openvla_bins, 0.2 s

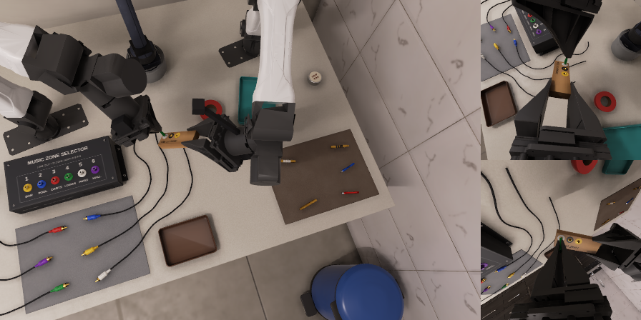R -184 -72 735, 43 55 72, 89 -37 -26, 4. L -110 -50 715, -78 11 61, 26 -84 48, 33. Camera 811, 7 -31 -95

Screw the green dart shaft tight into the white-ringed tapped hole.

128 128 127 164 174 189 0 128 128 127 128 127 128 97
